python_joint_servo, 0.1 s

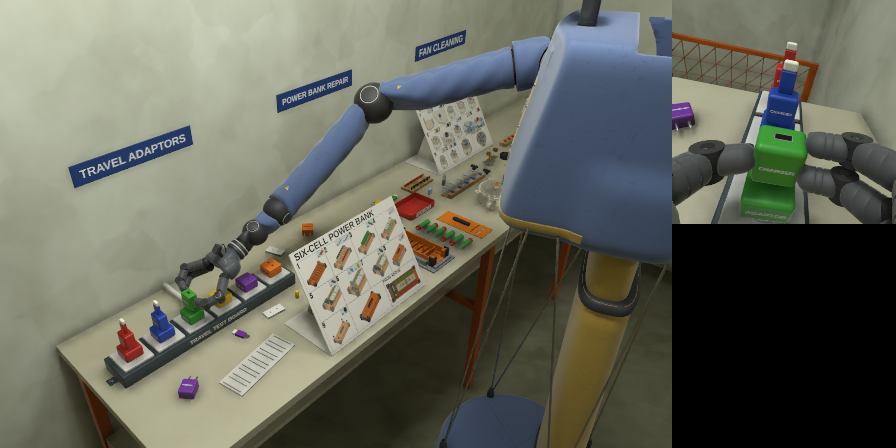R joints 77 -13 -135 50 19 1 -173, 909 503 120, 33 86 -38, 94 -31 13, 34, tips 0 -33 159, 15 26 158, -15 21 159. Torso joints 918. Base. Camera 22 1451 1134, 35 -77 -54, -91 -41 -1
arm.servo_j([1.341, -0.232, -2.362, 0.866, 0.328, 0.017, -3.020])
arm.gripper.move(0.034)
arm.move_thumb(0.000, -0.033, 0.159)
arm.move_index(0.015, 0.026, 0.158)
arm.move_middle(-0.015, 0.021, 0.159)
torso.move(0.918)
base.move(0.000, 0.000, 0.000)

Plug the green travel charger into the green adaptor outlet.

arm.servo_j([1.323, -0.238, -2.365, 0.840, 0.334, 0.027, -3.023])
arm.gripper.move(0.019)
arm.move_thumb(0.000, -0.010, 0.146)
arm.move_index(0.015, 0.009, 0.152)
arm.move_middle(-0.015, 0.002, 0.149)
